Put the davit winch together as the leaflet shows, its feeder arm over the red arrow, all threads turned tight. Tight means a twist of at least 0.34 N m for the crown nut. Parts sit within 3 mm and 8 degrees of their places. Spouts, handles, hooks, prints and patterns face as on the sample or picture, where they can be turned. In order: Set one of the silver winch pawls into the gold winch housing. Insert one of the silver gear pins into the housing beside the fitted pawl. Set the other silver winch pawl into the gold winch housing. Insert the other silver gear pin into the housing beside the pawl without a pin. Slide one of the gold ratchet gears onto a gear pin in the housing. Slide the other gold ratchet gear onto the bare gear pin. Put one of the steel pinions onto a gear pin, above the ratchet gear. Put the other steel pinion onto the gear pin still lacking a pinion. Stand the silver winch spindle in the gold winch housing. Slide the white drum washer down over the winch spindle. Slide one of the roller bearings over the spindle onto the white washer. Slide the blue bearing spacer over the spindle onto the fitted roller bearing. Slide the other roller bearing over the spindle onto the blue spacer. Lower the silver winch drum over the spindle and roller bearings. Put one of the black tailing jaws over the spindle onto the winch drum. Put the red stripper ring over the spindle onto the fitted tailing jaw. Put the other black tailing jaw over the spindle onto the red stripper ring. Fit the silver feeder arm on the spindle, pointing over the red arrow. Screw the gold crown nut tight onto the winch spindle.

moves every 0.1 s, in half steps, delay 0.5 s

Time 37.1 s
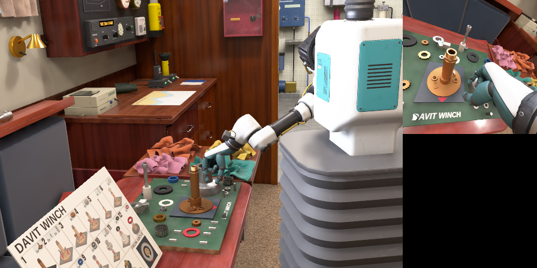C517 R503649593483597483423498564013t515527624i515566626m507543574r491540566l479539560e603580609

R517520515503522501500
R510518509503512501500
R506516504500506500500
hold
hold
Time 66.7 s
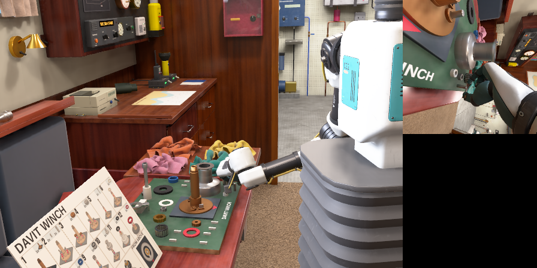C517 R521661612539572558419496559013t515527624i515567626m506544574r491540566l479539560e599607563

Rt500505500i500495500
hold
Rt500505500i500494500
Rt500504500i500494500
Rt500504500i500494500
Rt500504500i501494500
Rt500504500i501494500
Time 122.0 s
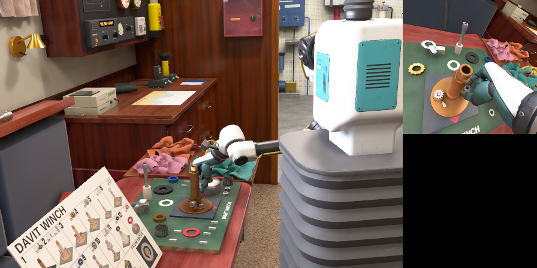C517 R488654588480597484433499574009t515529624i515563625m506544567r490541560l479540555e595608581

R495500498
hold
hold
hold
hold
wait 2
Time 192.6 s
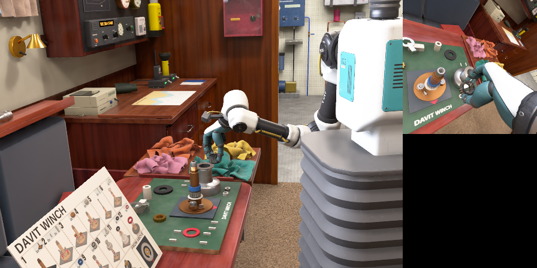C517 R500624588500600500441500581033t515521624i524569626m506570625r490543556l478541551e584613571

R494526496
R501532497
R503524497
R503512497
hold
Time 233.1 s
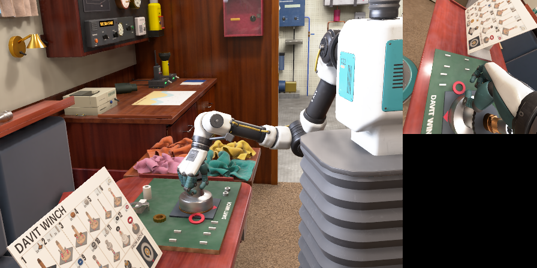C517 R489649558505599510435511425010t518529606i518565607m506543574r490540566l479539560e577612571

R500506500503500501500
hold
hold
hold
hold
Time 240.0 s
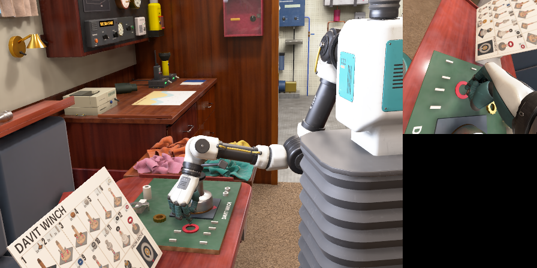C517 R481661543508599507449510415000t521544580i518547624m506543575r490540567l477539560e565613554

R499494503486478478500
R501496502490482480500
R502496499492486486500
R502500499494490492500
R502504499
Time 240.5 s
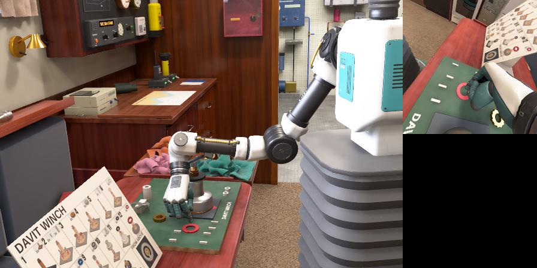C517 R481660543527596495471503404000t521544580i518547624m506543575r490540567l477539560e550605558

R501506497
hold
hold
hold
hold
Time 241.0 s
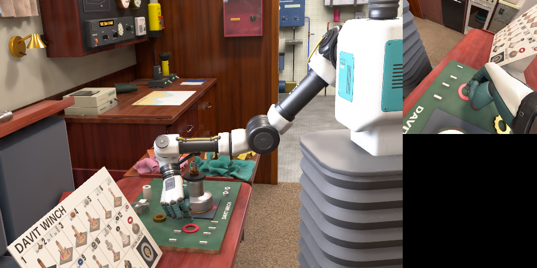C517 R482661544539592492482499402000t521544580i518547624m506543575r490540567l477539560e539598556

R504496498
hold
hold
hold
hold
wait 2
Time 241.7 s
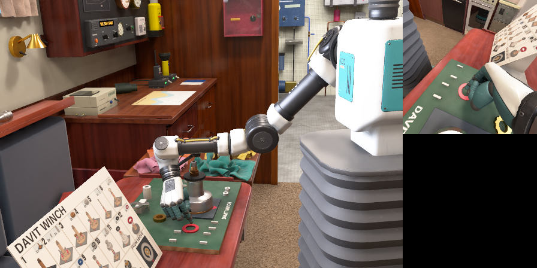C517 R482661544538592492482499402000t521544580i518547624m506543575r490540567l477539560e539598556

R504496498
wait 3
Rt500500502i499504501
Rt499498518i498518504
Rt497481538i497538504l501500500
R502496499t495458541i498547501
Rt495448525i499542496
Rt497462507
Rt499481498
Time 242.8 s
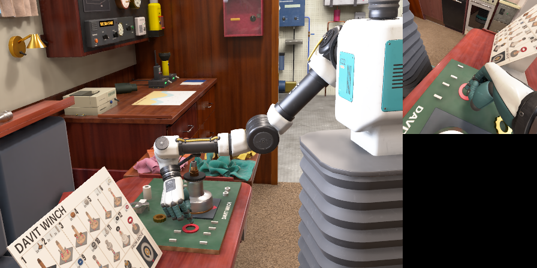C517 R482661544538592492482499402000t521544591i516556627m506543575r490540567l477539560e539598556

Rt500493498
hold
R502498499t500512501i500485501
R504502498t500511501i500481497
R504504498t499513500i500483494
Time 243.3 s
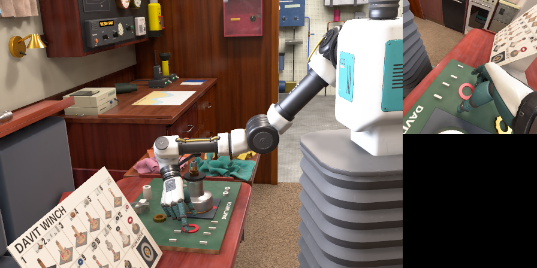C517 R482661544538592492482499402068t515491624i515605624m506543575r490540567l478538560e539598556

R503504497t500509496i500493493
R503504497t500510491i500497494
R503504497t500505493i500498496
R504506498t499502495
R502506499t500502499i500498499m500500499r500500499
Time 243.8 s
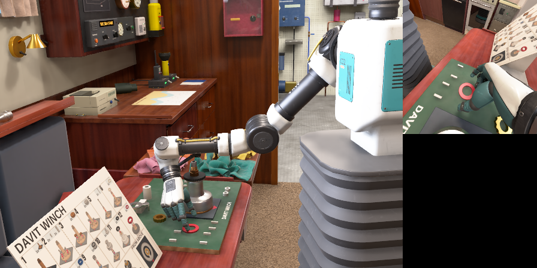C517 R482662544538592492482499402050t515500624i515586621m506543575r490540567l478538560e539598556

R502504499t499502497i500500499
R501504497t500501497i500501500
R503508497502500499500i500501500
R501514497
R502518499
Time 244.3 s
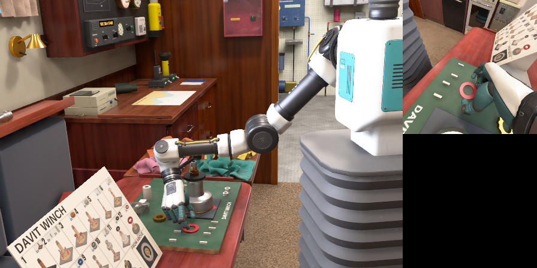C517 R482664544538592492482499402039t515509616i515583615m506543575r490540566l478538560e539597556

R502518499
R504512498
R506508498
hold
R506508498500500500500t498500501i499500501
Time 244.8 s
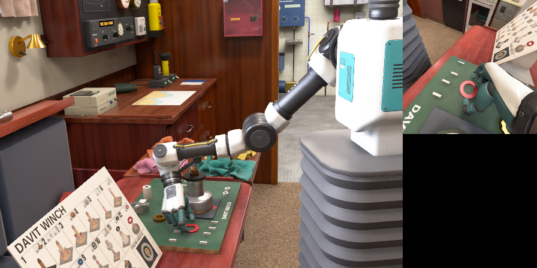C517 R482668544539592493482500402038t515511613i515583614m506543574r490540566l478538560e536595555

hold
Rt498502499i499497497
Rt499506494i500495494
hold
Rt499505495i501496496
Rt500505498i501496499
R504496498t500501500i500499500
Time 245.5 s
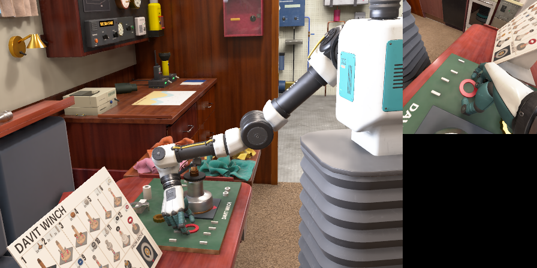C517 R482668544538592493482500402038t517510613i516583614m506543574r490540566l478538560e535594554

Rt500503500i500497500m500500499r500501499l501501498
Rm500500497r500501498
Rt500505499i501495499r500500497l501500497
Rm500500497r500500497l500500498
Rm500500498
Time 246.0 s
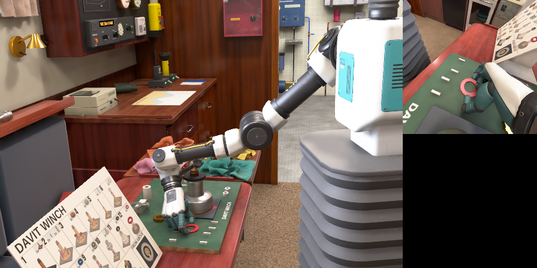C517 R482670543539592493482500402029t516517607i516577608m506543574r490540566l478538560e535594554

Rt500506498i500494498m500500498r500501498l500501499
Rm500500498l500501498
R504492498t500507498i501493498m500500498r500501498
R502486499
R501482497t500507498i502490497m500501498r499501498l500501498
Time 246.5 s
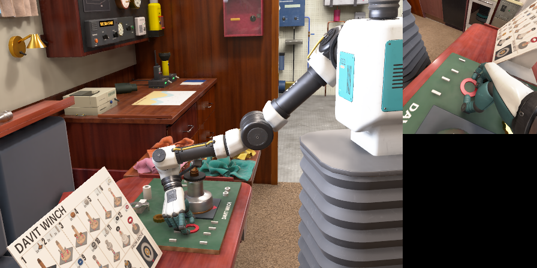C517 R482670544539592493482500402028t516517607i516577608m506544570r490540562l479539557e535594554

R503482497
R504484498t500508498i502489497m500501498r500501498l500501498
R502486499
R502490499t499510497i501488496m500500497r500501498l500500498
hold
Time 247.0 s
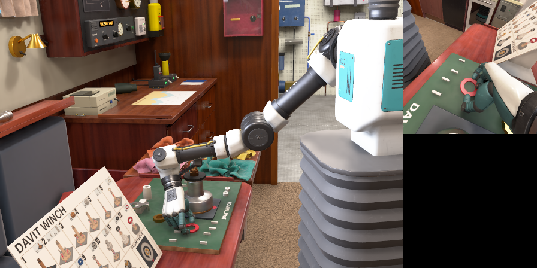C517 R482669544538592493482500402028t517518607i516578608m506544568r490541560l478540555e536595554

hold
hold
R504488500
R508476503500504500500
R515460509500510500500
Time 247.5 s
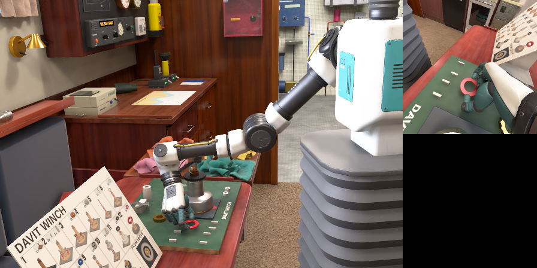C517 R482666544539592493482500402028t517518607i516578608m506545564r490543557l478541551e537597555

R520444516500516500500
R523428525500522500500
R521416530500526500500
R517410536500530500500
R509408542497530499500
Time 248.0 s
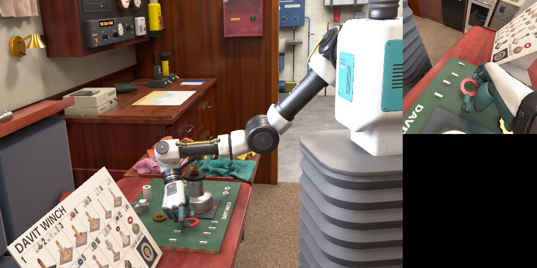C517 R483662545538592492479500402028t517518607i516578608m506545563r490543557l478541551e542600557

R499410550497530499500
R491414562497528499500
R487424573498524501500
R486434582500520500500
R495450580500514500500
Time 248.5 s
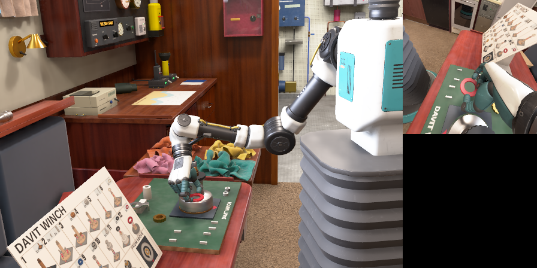C517 R487640554535592483455500410028t517518607i516578608m506545563r490543557l478541551e556603574

R502468573499510498500
R510484554500506500500
R510496535500504500500
R508514514
R503528503
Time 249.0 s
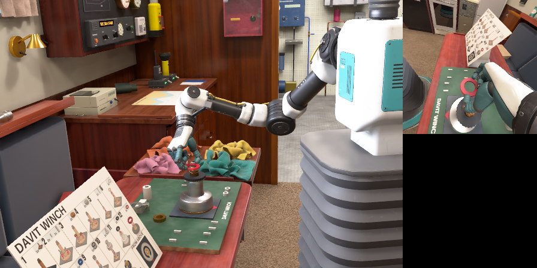C517 R484625571531592477441500419028t517518607i516578608m506545563r490543557l478541551e560592594

R501532497
R501526497
hold
R504502498
hold
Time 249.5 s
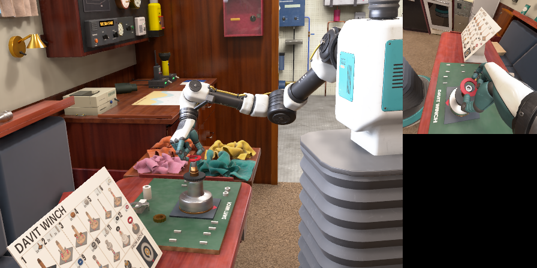C517 R486627579531592475439499421028t517518607i516578608m506545563r490543557l478541551e562589598

hold
R501496497
hold
hold
R498496496
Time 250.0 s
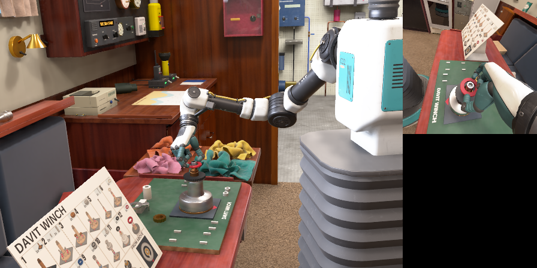C517 R486631579531592475439499421028t517518607i516578608m506545563r490543557l478541551e562590597

hold
R501496497
hold
hold
hold
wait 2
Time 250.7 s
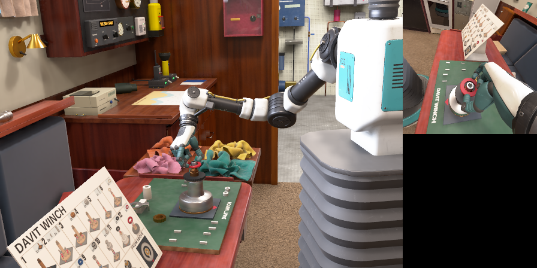C517 R486631579531592475439499421028t517518607i516578608m506545563r490543557l478541551e562590597

hold
R502500499
R502504499503500501500
R502510499
R503514497
R503512497
R502508499
R502506499
R502506499
R501508497
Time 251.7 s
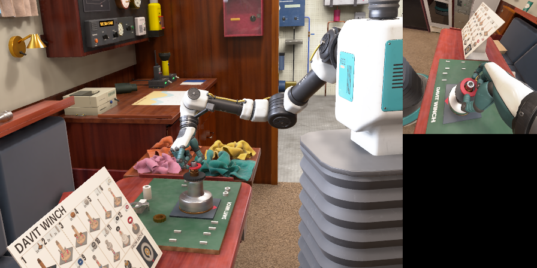C517 R486633579530592476439500421028t517518607i516578608m506545563r490543557l478541551e562591596

R501506497
R501502497
hold
hold
hold
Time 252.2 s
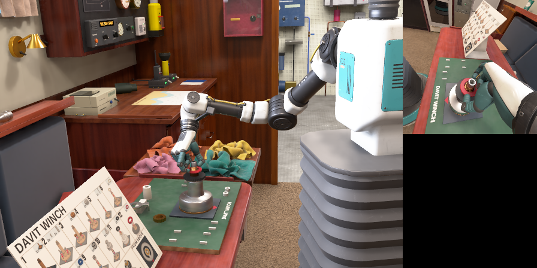C517 R486636579530592476439500421028t517518607i516578608m506545563r490543557l478541551e562592595

R502502499
R502506499499500498500
R501508497t498510497i502488496r500500499
R501506497
R502504499
hold
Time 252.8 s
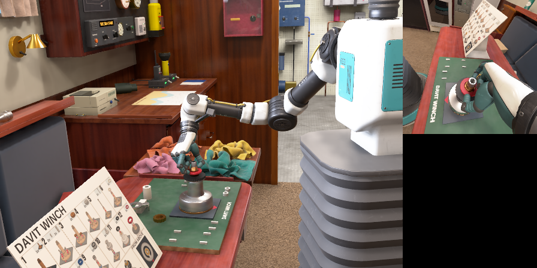C517 R486637579530592476439500421028t517518607i516578608m506545563r490543557l478541551e562592594

hold
hold
R501496497500498500500t499505499i501494499
R501496497500496500500t501500500i500499500
Rt500498501i499502504
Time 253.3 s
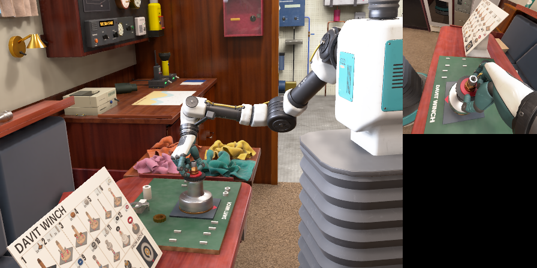C517 R486639579531592476439500421028t516518607i516578608m506545563r490543556l478541551e561593593

Rt500496502i499504506
R502498499500502500500
R502498499500504500500
Ri500504502
R502500499
R500500500i499504502
R500498500502500499500i499504502
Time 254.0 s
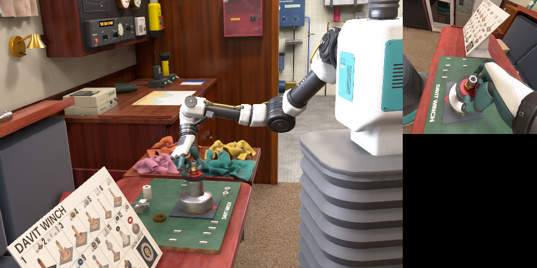C517 R486638579531592476440500420031t516515609i516578612m506545563r490543556l478541551e560593593

R497496499i499505502
R496492502
R490478506i499504501
R482462514
R474448520t499499502i500497497m500499504r500499502l500500502
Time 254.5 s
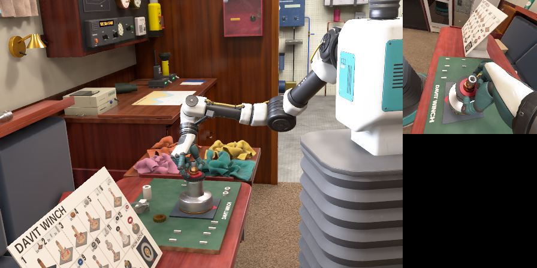C517 R485638580531592476439499421034t516514609i516580614m506545563r490543556l478541551e560592594

R474444520m500500506r500498506l500499503
R476450514i500497497m500500506r500499505l501498506
R479462507m500500506
R475476493501502502500m500499505r500500502l500500503
R465486478503506503500r500500502l500500502
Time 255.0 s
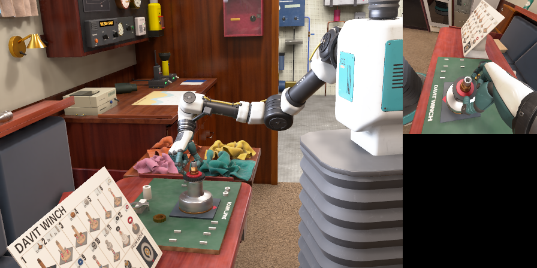C517 R482632583531592476439500421036t515514610i515584615m506544564r490543557l478541551e556590594

R452502457505510507500m500500502r500500502
R440514440508514510500r500500502l501500502
R437526433511520511500r500500502
R438532430512524512500l501500501
R444538433514524514500r500499501
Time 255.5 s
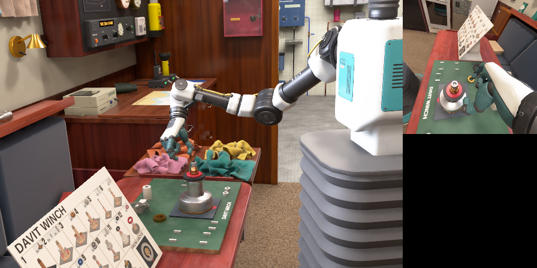C517 R474624583530592476437500422034t515513611i515581612m506543573r490541563l478540557e548586591

R446542434515524515500r500499501
R450544437517526515500
R450550437516526513500
R452554438518526512500
R452558438518524512500
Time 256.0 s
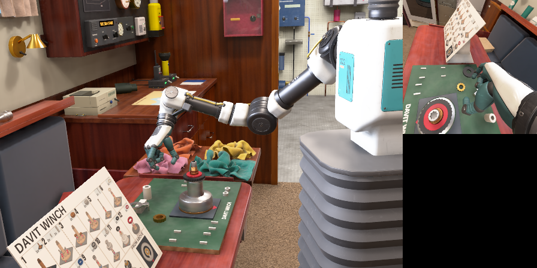C517 R460631570520596479426501432035t515513611i515581612m506544574r490541565l479539559e543593576

R453564439517522510500
R457566444515520509500
R466564456511516506500
R476554469509512505500
R487538484
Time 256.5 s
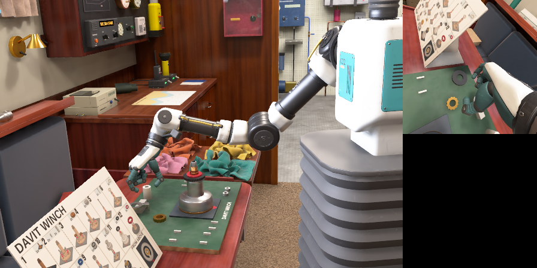C517 R445645553505600492413500451035t515513611i515581612m506544574r490540566l479539559e540599556

R496526491
hold
hold
hold
R504498498
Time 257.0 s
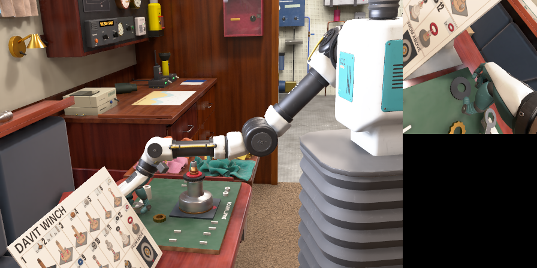C517 R436659544500600499408500462035t515513611i515581612m506544574r490540566l479539559e535595544

hold
hold
hold
hold
hold
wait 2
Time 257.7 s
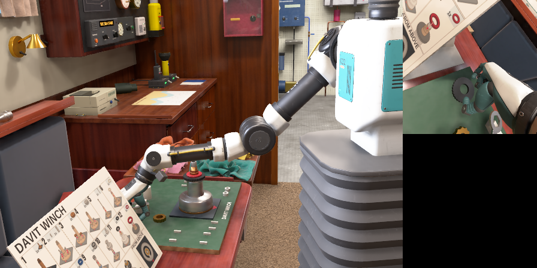C517 R436662544500600500407500462035t515513611i515581612m506544574r490540566l479539559e534595543

hold
Rt501499500i500501502m500500501
Rt502495506i501507508m499501512
Rt504487511i503516512m499509532
Rt498480511i506520510m499538547
Rt498481506i506513505m501559537
Rt500488501m501546518
Rt500495499i504503499m501528502
Rm500511499
Rm500507500
R504500498i500501500
